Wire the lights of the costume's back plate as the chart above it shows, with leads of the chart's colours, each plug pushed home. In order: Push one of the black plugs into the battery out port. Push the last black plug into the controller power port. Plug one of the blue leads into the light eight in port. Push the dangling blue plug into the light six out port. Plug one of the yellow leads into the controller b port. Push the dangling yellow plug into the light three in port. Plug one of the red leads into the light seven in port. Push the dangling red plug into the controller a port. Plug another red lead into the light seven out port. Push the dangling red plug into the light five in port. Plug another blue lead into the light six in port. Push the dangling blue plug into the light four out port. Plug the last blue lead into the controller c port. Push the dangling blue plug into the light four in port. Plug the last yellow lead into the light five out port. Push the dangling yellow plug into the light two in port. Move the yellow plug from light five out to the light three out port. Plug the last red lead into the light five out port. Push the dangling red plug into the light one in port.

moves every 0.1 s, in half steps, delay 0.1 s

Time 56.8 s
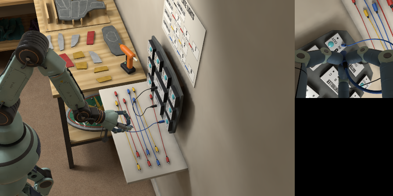C548 R499850520583554516454548575007t500489632i511506632m489506631e408738517

R566478510457464457500
R568490514458466457500
R571498517457468453500
R571502519462474454500
R570504521472480461500
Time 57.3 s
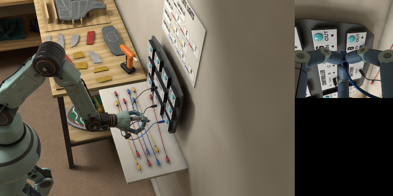C548 R518844524592526528465588533007t500489632i511506632m489506631e422748514

R566504520484486471500
R554502516492492484500
R540502512
R521500506i478491481m522491481
hold
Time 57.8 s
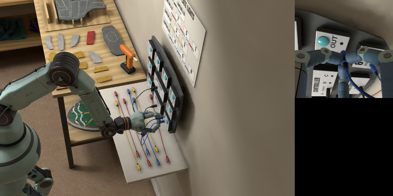C548 R532844529593513534480596520007t500489632i511506632m489506631e434759513

hold
hold
R510500505501504497500
R520500508503506495500
R520502508
R516502505
